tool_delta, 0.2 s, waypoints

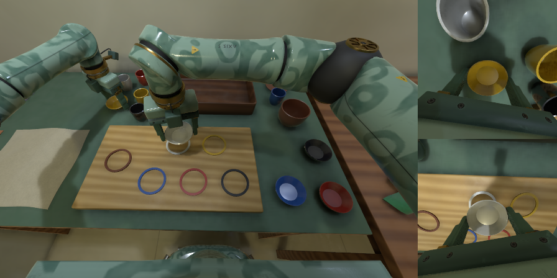R -81 355 259, 0 100 -1, 97 0 24, 77. L -342 420 450, 0 100 0, 86 0 -50, 76. Base. Head 0 56. Camera 438, 0 83 56, 100 0 0

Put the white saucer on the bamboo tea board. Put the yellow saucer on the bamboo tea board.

R504489508501501500497 L501501500500501500496 B500500500
